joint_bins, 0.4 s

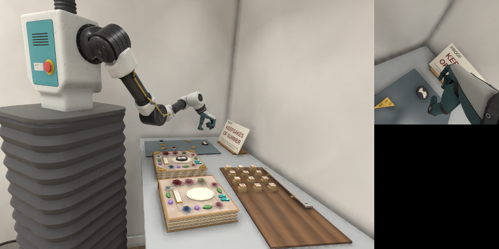R joints 34 4 68 -17 -71 34, 612 -322 96, 0 0 -100, 83 -56 0, 29, tips 16 16 107, 16 77 108, 7 43 74, -10 40 66, -21 39 60. Torso joints 462. Base. Camera -488 -705 398, 88 41 -23, 43 -90 5

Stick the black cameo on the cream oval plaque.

124 127 99 124 160 139 77 128 128 128 128 128 128 128 128 128 128 128 128 128 128 128 128 128 128 128
